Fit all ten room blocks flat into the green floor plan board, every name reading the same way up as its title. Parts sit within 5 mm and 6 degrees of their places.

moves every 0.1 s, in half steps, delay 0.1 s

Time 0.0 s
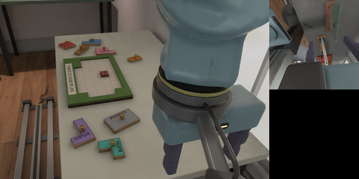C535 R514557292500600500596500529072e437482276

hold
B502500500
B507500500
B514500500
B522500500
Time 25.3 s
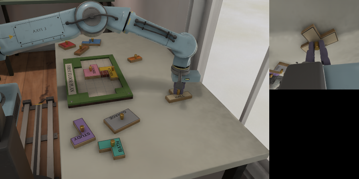C535 R547630435502600500600498504012e467558431

hold
hold
R498488502500502500500
R494470504500504500500
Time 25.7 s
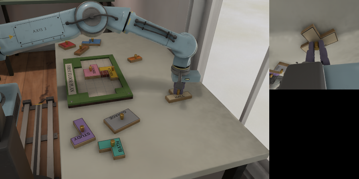C535 R547630435501600500600499504012e467559431

R484446509500510500500
R473434515500520500500
R455440524500528500500e458430544
R441456532500534500500
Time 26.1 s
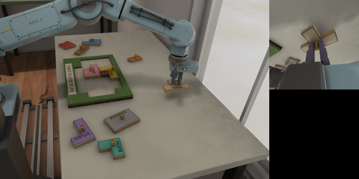C535 R542619437502600501600498492012e464549434

R427476541498538500500
R419492543498538500500
R414500547500538500500
R412500547500538502500
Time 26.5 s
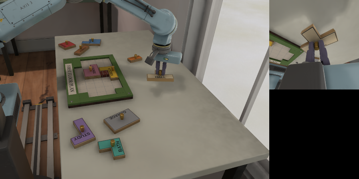C535 R526615447502600500593498464012e451535446

R412500547500538502500
R412500547500538500500e428470555
R412500547500536500500e426476555
R412500547500536502500
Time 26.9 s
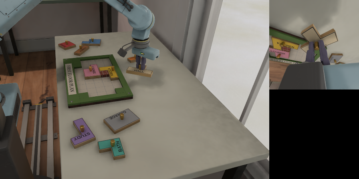C535 R507615457502600500579498439012e435526459

R414500545500538502500
R414500547500538500500
R414498549498536500500
R412500547498538502500
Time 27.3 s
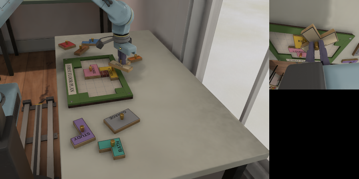C535 R488615468502600500558499419012e419522469

R412500547500538502500e415498537
R414500547500538500500
R414502547500538500500
R414504545500538502500
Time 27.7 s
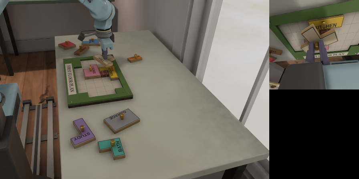C535 R469615479502600499532499405012e400521477

R421512541500536502500
R435522534500536500500
R451530528500532500500
R467532519500522500500
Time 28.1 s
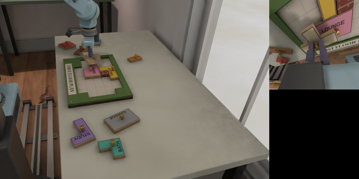C535 R453618488501600499505499400012e384523483

R480524511500514500500
R490514504
R498506500
R502502500500500502500
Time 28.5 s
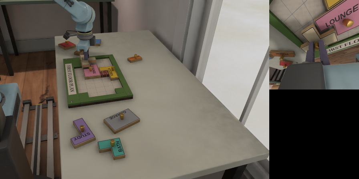C535 R449623490501600499496499400012e379528486

R500500500e498506504
R500500500500500500500e496506504
hold
hold
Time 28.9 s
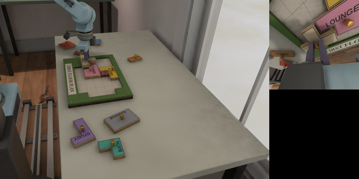C535 R449623490501600499496499400012e379528487

R500506498
R500512498
R504512498
R506508500
R504508500
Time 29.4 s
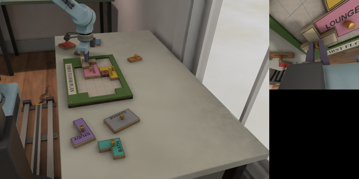C535 R449625490501600499496499400012e380530487

R500510500
R498512500
R498510502
R498504502
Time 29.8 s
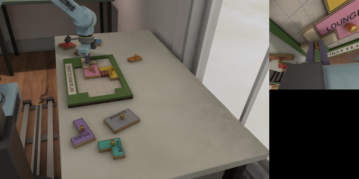C535 R450627490501600499496499400012e381531488

hold
hold
R500502500500500500514
hold
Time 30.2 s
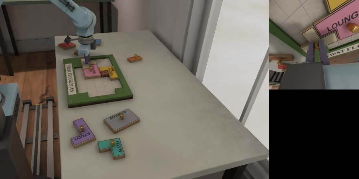C535 R449627490501600499496499400012e381531488

R500502500
hold
R500498500
R500490502
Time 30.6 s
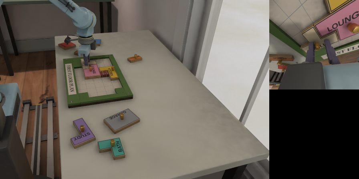C535 R449628490501600499496499400026e381531488

R500480504
R498468504
R496462506
R487466518
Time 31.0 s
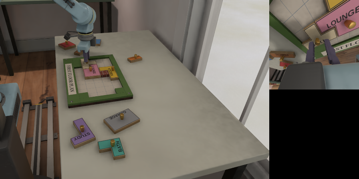C535 R449622491501600499496499400026e380529487

R477478535500498500500
R464488553
R454496568500498500500e452518510
R445500578500496500500e448524512
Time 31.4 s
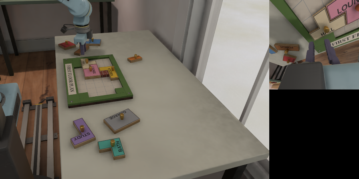C535 R443618500501600499497499400026e374527486

R443502582500496500500e452524512
R445500582e458524509
R445502582500496500500e462526509
R443502584e466528509
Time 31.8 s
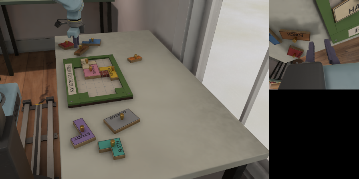C535 R431618518501600499499499400026e364532489

R441502584502496500500e472530511
R443508582502496500500e476534511
R443514582500496500500e483540515
R451518572e489540514
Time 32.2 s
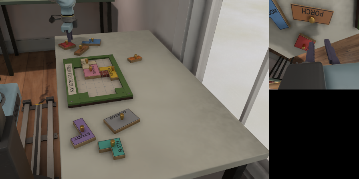C535 R419619537501600499502499400026e357539491

R458520560e492536512
R473516539502498502500e498526510
R485508525
R494504510
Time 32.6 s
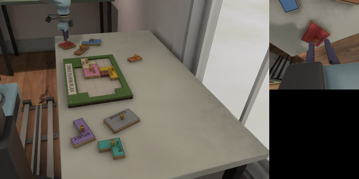C535 R411623548500600499504499400026e355547494

R498502502500500500500
R500500500
hold
R502502500
R502512500
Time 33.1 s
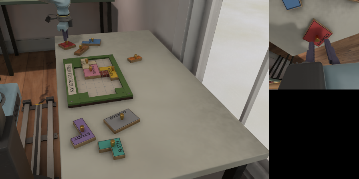C535 R410623549500600500504500400026e355548494

R500522502
R500530500
R500532498500500498474
R500522496
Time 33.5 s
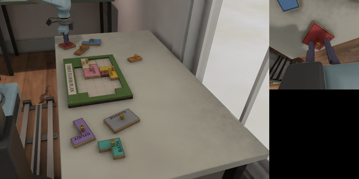C535 R411628549500600499504499400026e355550495

R500510498500500500500
R502504498
hold
hold
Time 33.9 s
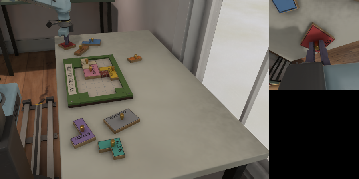C535 R411630549501600500504499400012e355552495

R504488494
R509470486500502500500
R519446473500506500500
R529434459500508500500
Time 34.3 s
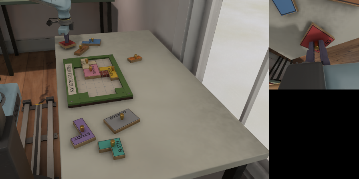C535 R412626547501600500503500400012e355549494

R540434443500510500500e503444478
R546446430500510500500e507450480
R551466422500512500500
R555486418500512500500
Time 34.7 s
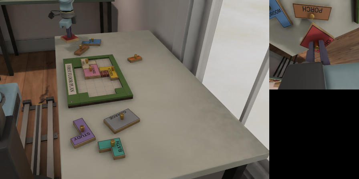C535 R421613533501600500495500400012e356537490

R555498418498512500500
R555500418498512500500
R557498418500514500500e532482495
R557500416500514500500e534486495
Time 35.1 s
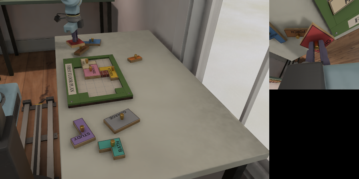C535 R433612515501600500486500401012e362530487

R555500418498512500500e540484495
R557498416500512500500e546482492
R557500418500512500500
R555500416498514500500
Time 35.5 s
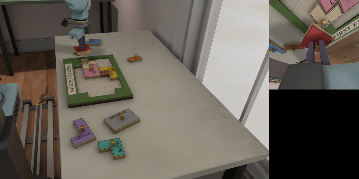C535 R445612496501600500476500403012e370526485

R555500416498514500500
R555500416500512500500
R555502420500512500500e560494490
R555504420500512500500e562502492
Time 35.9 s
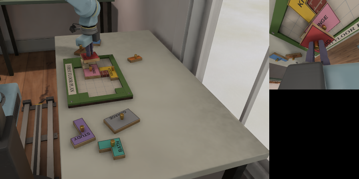C535 R457612477500600500467500406012e383523483

R553514424500512500500
R549526426500512500500
R540536439500510500500
R532538453498508498500
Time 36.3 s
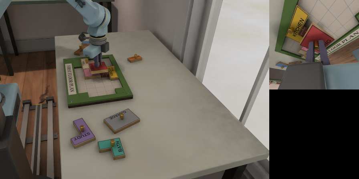C535 R468617460500600500458500409012e398524480

R521530469498506498500
R513518482500504500500
R506508490
hold
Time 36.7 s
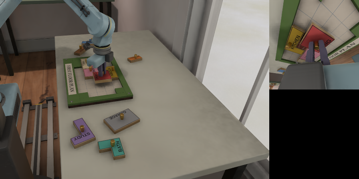C535 R472623454500600499455499411012e407528480

hold
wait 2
R498502502
R498506502
R500510500
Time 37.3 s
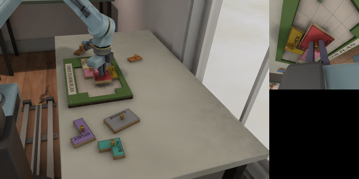C535 R472623454500600499455499411012e407529480

R500514498
R500514500
R500512502
R502510504
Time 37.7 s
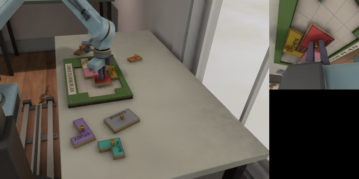C535 R472626454500600499455499411012e408530481

R502508504
R500506502
R500502502
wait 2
R500502500500500500514
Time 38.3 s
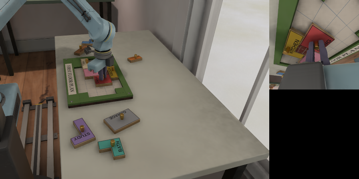C535 R472627455500600499455499411012e409532481

hold
hold
hold
hold
